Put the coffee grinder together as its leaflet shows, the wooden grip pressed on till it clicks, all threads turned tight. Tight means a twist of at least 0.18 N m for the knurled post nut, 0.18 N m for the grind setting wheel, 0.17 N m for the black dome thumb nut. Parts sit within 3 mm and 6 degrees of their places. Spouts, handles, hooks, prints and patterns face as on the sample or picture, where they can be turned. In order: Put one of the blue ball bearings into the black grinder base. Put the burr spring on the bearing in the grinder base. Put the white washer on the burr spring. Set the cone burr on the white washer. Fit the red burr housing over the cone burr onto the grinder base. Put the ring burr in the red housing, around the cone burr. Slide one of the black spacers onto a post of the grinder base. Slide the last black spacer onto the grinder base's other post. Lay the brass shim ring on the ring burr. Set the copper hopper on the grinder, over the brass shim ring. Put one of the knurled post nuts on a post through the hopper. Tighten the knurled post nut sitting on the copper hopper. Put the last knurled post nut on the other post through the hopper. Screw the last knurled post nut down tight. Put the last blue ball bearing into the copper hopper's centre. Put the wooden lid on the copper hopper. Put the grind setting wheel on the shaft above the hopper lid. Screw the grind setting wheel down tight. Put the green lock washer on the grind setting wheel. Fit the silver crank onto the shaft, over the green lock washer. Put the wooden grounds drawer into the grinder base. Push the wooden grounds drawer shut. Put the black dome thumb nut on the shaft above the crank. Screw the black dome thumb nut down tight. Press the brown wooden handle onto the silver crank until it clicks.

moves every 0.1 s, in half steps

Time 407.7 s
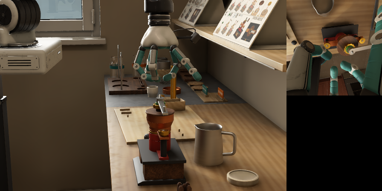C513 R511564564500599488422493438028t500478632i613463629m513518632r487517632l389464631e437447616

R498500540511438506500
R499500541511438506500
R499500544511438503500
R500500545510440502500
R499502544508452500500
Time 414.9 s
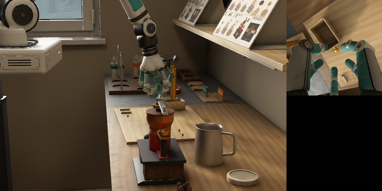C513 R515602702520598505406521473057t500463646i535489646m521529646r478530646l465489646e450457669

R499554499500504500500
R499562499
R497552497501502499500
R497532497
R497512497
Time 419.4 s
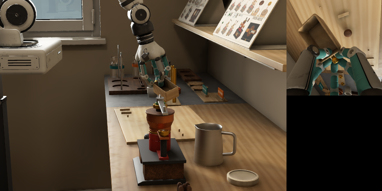C513 R512585662525597505461506592019t500478647i516496644m509513644r491512643l486496643e436443647

R486494445517564501500
R486494445517564501500
R485496447517564501500
R485496447517562501500
R485496447517562501500m500493497r503496497l499499501
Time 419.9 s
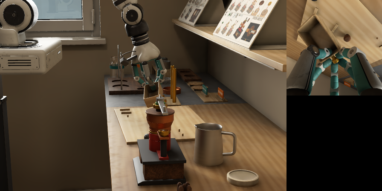C513 R508584647527596505521489597019t500478647i516496644m509513644r491512643l486497643e432441642

R486496448517564501500
R484498450517564501500
R486500451518564500500
R484500450520562501500
R483500451520562501500
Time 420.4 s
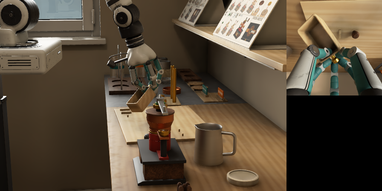C513 R505584634530595505573474563019t500478647i516496644m510513644r492512643l486496644e429440637

R483500451518562500500
R484502452520562501500
R484502452520564501500
R483504451520564501500
R483504451520562501500
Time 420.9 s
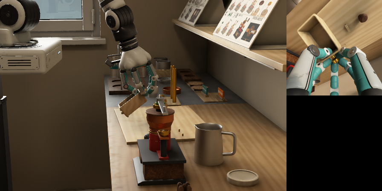C513 R501585621532595504595468504019t500478647i516496644m510513644r492512643l486496644e428440632

R481504452520562501500
R483504454521562500500
R483504454521562500500
R481504452523562501500
R481504452523562501500
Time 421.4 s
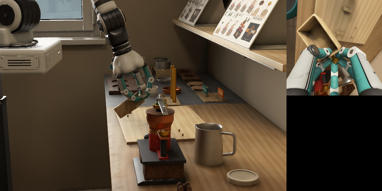C513 R497586608534594504579474444019t500478647i516496644m510513644r492512643l485496644e427440627

R481506452521562500500
R481506452521562500500
R481506452523562501500
R480506451524560500500
R480506451524560500500
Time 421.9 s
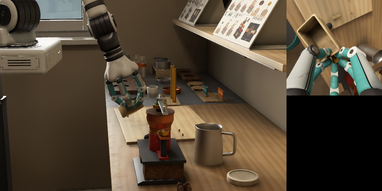C513 R492588595536593504532492406019t500478647i516496644m510513644r492512643l485497644e427441620

R480508451524562500500
R479508449524562500500
R477508448524562500500
R477508448524560500500
R476510446524560500500
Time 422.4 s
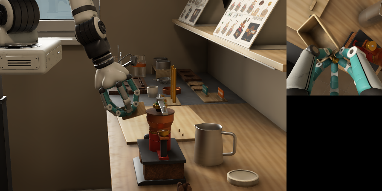C513 R486590580539592504474515405019t500478647i516496644m510513644r492512643l485497644e426444612

R475512445525562501500m500494498r502496498l499498501
R473512443525562501500
R472514442525560501500
R469514439526560499500
R465516434526560499500
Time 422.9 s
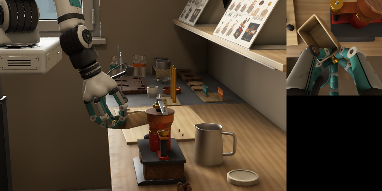C513 R479594564541591504427535442020t500478647i516496644m511513644r492512643l485496644e425448601

R463518431527560500500
R458522433525556501500t500510495i499500500m496496498l500497500
R457524437521550500500
R462526451513532499500
R471530467506516500500i499498500m496497497r504497497
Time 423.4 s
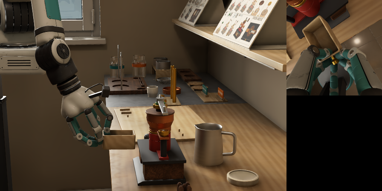C513 R468601547543590504410543489018t500479646i515498643m511511645r491511643l485497643e421455588

R483544483
R493556495
R500550500i499497500m495498497r505497497
R500536503
R500516503
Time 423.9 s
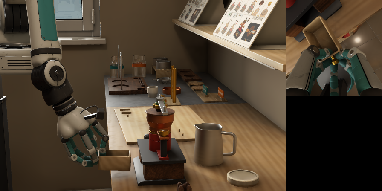C513 R466614544543590504410543492018t500479646i515498643m510512644r491511643l485497643e423464579

R499502501500500500500
Ri499496501m495498498r505498497l501496501
hold
R500498503
hold
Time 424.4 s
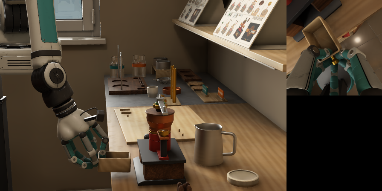C513 R466614544542590504410543492018t500479646i515498643m510512644r492512642l486497643e424464579

R504500504502500496500
R514504509502498490500
R526506511502498490500i498495500r505497497
R535502509
R539498508
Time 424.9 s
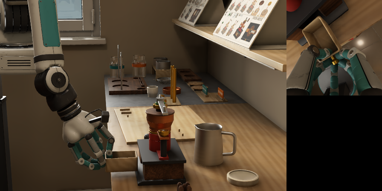C513 R472616546547588506412547492018t500479646i515498643m510512644r492512642l486497643e426466578

R541498507
R539498505m495498497
R539498505
R534496505500500497500
R525496504
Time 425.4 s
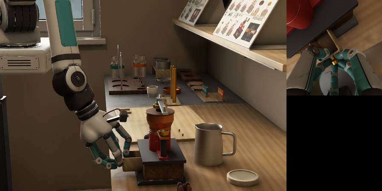C513 R483615547548588506413548492018t500479646i515497643m509513644r492512642l486497643e432468580

R514498504
hold
hold
R499498501
Ri498495500m497496498r505498498l499496501
hold
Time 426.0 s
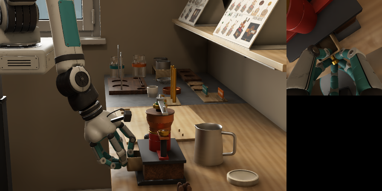C513 R485616547548588506413548492018t500479646i515497643m508514644r492512642l486497643e433468580

hold
R498498504
hold
hold
Rt500507497i499497500m498497498r503498498l499498501
R500500503t500502499i500499500m499499499r501499499l500499500
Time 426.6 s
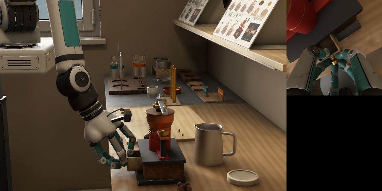C513 R485616547548588506413548492019t500479646i515498643m508514644r492513643l486497643e433468580

Rt500499500i501500500m500501500r500501500l499500500
R499500501r500501500
Rt500499500i501499500m501501500r500501500l498499500
Ri502499500m501501500r499501500
Rt500497499i504498500m502503500r498502500l496499500
